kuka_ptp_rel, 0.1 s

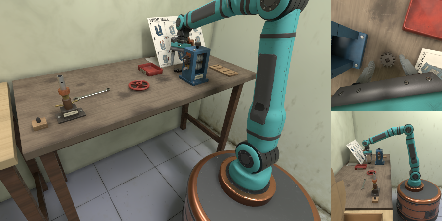R joints -19 7 105 11 76 51, 625 237 845, -19 14 -97, 59 81 0, 68. Base. Camera -460 532 1257, 81 -18 -55, -18 -98 4

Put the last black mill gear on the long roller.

PTP_REL {A1 0.01, A2 0.23, A3 0.54, A4 0.04, A5 -0.75, A6 -0.17}
